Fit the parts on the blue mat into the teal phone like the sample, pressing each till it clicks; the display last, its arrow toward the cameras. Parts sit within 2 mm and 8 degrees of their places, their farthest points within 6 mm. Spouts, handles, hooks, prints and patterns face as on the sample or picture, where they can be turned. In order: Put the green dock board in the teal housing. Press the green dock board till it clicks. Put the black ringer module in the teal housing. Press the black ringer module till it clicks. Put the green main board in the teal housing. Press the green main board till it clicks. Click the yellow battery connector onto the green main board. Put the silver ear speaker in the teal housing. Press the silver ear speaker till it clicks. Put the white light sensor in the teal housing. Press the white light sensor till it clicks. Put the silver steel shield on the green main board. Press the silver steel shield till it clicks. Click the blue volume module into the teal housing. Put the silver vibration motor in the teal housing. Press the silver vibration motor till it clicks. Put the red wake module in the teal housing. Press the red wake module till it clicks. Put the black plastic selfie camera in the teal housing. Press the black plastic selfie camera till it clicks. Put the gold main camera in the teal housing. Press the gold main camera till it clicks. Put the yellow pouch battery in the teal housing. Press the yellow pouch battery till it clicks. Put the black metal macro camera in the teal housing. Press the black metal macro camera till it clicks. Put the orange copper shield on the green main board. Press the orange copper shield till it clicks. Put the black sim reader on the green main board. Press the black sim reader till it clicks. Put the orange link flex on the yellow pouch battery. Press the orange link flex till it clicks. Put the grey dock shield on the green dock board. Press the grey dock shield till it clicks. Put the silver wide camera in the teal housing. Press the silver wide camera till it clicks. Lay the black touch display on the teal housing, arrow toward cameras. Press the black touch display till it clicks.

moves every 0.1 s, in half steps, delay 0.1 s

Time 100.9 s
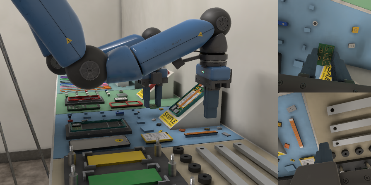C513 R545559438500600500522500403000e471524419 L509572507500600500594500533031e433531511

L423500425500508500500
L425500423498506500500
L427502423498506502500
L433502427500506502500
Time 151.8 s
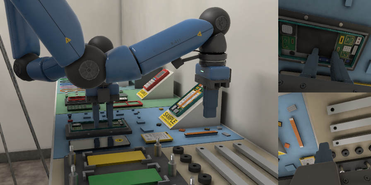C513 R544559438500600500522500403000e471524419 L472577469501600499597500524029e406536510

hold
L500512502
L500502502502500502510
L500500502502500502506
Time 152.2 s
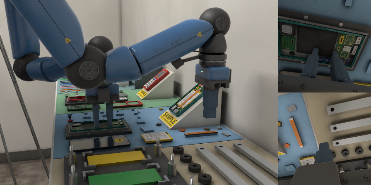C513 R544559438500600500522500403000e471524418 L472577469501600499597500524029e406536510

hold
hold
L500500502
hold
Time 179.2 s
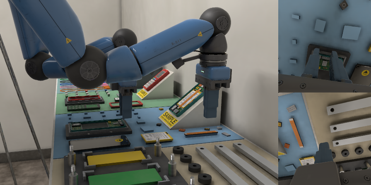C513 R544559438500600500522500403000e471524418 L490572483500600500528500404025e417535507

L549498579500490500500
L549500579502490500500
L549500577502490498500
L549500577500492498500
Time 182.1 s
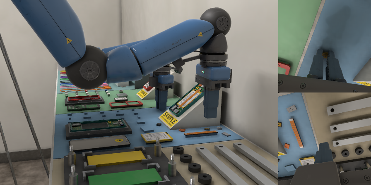C513 R545559438500600500522500403000e471524418 L520579529500600500545500411012e441527517

L500496500
L500484500
L498472498
L491470485500502500500
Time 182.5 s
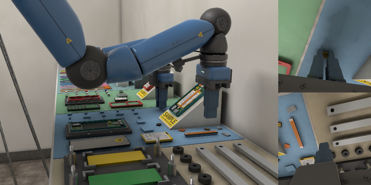C513 R545559438500600500522500403000e471524418 L520577529500600500545500411012e441527517

L482474469500504500500
L471482448500506500500
L462488431500508500500
L455496421500508500500
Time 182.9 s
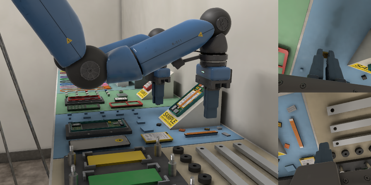C513 R545559438500600500522500403000e471524418 L515572520500600500542500409012e438529515

L455500419500508500500
L453500419500508502500
L453500417500510502500
L453500417498510500500
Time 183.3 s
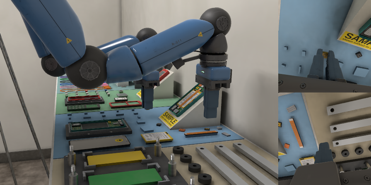C513 R545559438500600500522500403000e471524419 L505572503500600501536501407012e429532510

L453500417498508500500
L453500417498508500500
L455500417500510500500
L459500423500508502500
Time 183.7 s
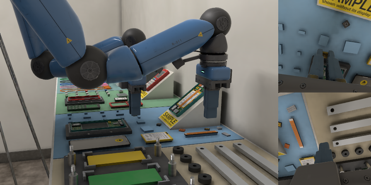C513 R545559438500600500522500403000e471524419 L494572484500600500530500405012e421534507

L462502433498508502500
L471504450498506500500
L480506465500504500500
L491504481
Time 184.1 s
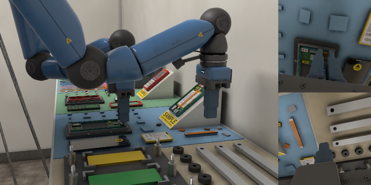C513 R545559438500600500522500403000e471524419 L487573471500600500525500403012e417535505

hold
hold
hold
L500502502
L502504502500502500500
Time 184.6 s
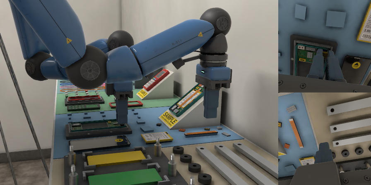C513 R545559438500600500522500403000e471524418 L486573470500600500524500403012e417535504

L502506502
L500506500
L498506500
L498506500500500500510
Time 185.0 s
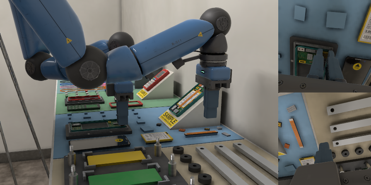C513 R545559438500600500522500403000e471524418 L487574470500600500523500403012e417535504

L500504500500500500506
L500500500
hold
hold
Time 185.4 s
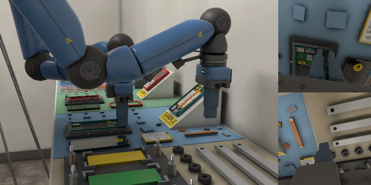C513 R545559438500600500522500403000e471524418 L486575470500600500523500403018e417535504

hold
hold
L500498500
L498496500500500500482
L492496501
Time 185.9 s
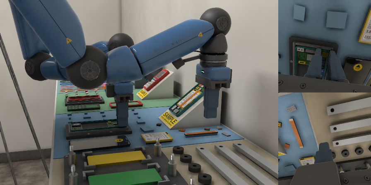C513 R545559438500600500522500403000e471524418 L486575470500600500523500403011e417535505

L484500503
hold
hold
L500502500
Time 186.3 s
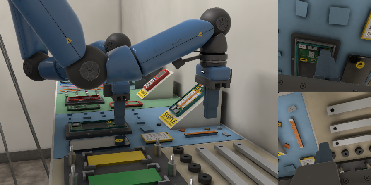C513 R545559438500600500522500403000e471524418 L484575471500600500523500403000e415535505

L500506500
L500510500
L500514500
L498518500
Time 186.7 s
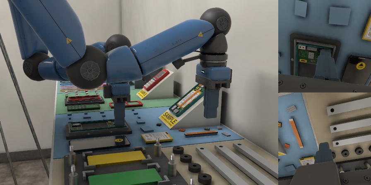C513 R545559438500600500522500403000e471524418 L484576471500600500523500403000e415535505

L498522502
L498522500
hold
hold
R498504502500506500540 L498510500
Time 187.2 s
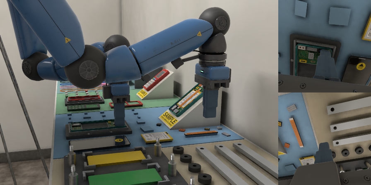C513 R544559438500600500522500403000e471524419 L484576471501600500524500403000e415535506

R494506504500514500540 L498498500
R486506505500522500540 L498488500
R478506507500528500540 L496480502498500500530
R473508508500532500540 L483480511
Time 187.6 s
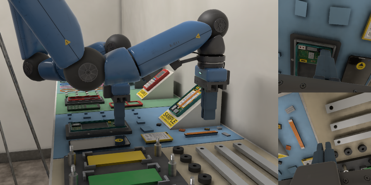C513 R543561439500600500513500401013e469525418 L484575471500600500523500403000e415535505

R473510508500534500540 L464484522
R473510508500536500540 L446492532
R473512508500536500533 L429498543
R473512508500536500500 L416500551
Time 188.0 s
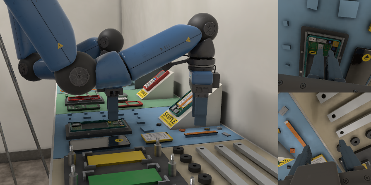C513 R537563441500600500487500401071e464527418 L477572475500600500523499403017e408536509

R473512508500534500500 L410500554
R473510510500534500500 L410500556
R473510510500536500500 L410500554
R473510508500536500500 L410502554
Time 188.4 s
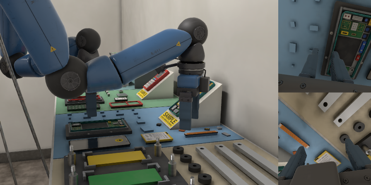C513 R531565443500600500461500408089e459529418 L459572487501600499523499403030e388535518

R473512508502534500500 L412502554
R475512508502534500500 L418500551
R473512508500534500500 L427500545
R473510508500536500500 L446500534
